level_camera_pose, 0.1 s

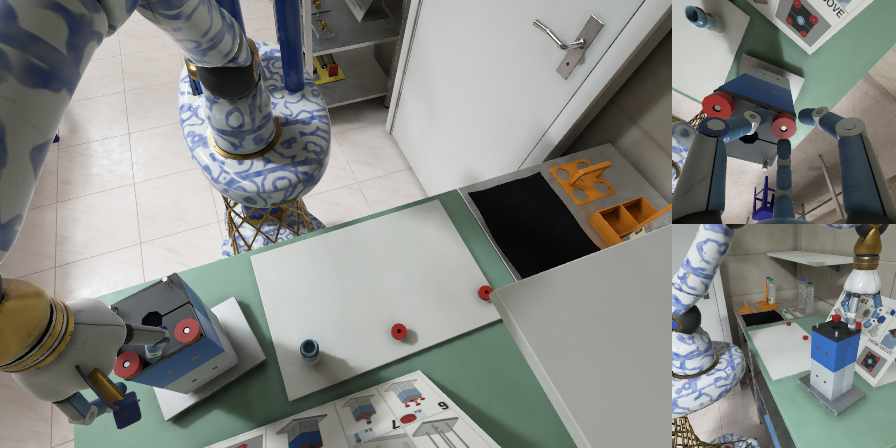R -236 455 66, 0 100 0, -92 0 -40, 39, tips 0 -28 147, 24 14 146, -24 14 146. Base. Camera 1535, 2 87 50, 100 -3 0
R441614267500600500408500460039t500500500i500500500m500500500 B500500500

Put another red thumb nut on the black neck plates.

R441614267500600500408500460032t500506500i496498500m504498500
